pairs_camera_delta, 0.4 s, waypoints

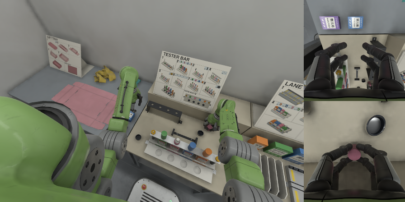R 401 183 889, 0 60 80, -92 -32 24, 7, tips 19 -11 146, 18 12 146, -18 11 146, -18 -11 146. L -107 32 792, 0 61 80, 44 -72 54, 37, tips 19 27 146, 18 -26 146, -18 -26 146, -18 26 147. Base. Camera 847, 0 -60 -80

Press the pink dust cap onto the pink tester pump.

R: position x=-36 y=-11 z=-48 grip=-7 thumb thumb_x=+0 thumb_y=+8 thumb_z=-3 index index_x=+0 index_y=-12 index_z=-5 middle middle_x=+0 middle_y=-11 middle_z=-4 ring ring_x=+0 ring_y=+11 ring_z=-4 | L: position x=+0 y=+0 z=-1 rotation rx=+0.0 ry=+0.8 rz=+0.4 grip=-1 thumb thumb_x=-1 thumb_y=-1 thumb_z=+0 index index_x=+0 index_y=+0 index_z=+0 middle middle_x=+0 middle_y=+0 middle_z=+0 ring ring_x=+0 ring_y=+0 ring_z=+0 | base forward=+0 left=+0 turn_left=+0.0
